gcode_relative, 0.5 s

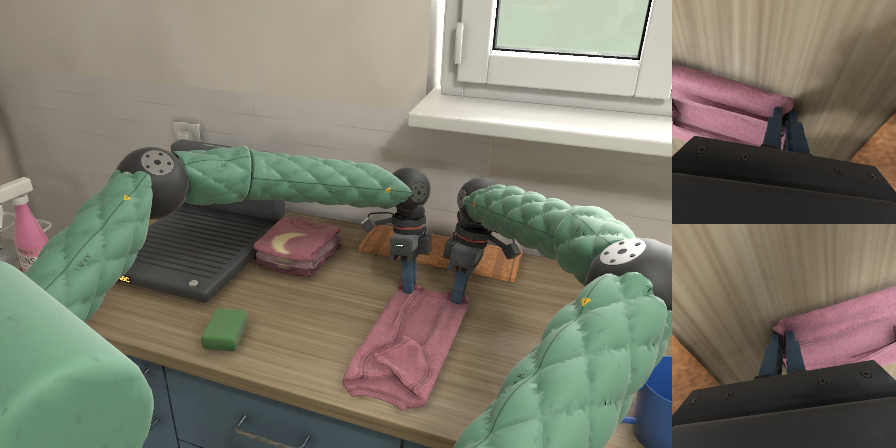R 934 -155 15, -18 10 -98, -98 0 18, 7. L 931 -53 16, -18 -11 -98, 98 0 -18, 8. Camera -114 -372 744, 80 37 -47, 41 -91 -2

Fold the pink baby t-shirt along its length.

T1 G91 G1 X-3.6 Y0.4 Z0.0 A0.2 B2.5 C0.0 S4.4
T2 G91 G1 X-3.8 Y0.2 Z0.0 A0.3 B2.4 C0.0 S4.7
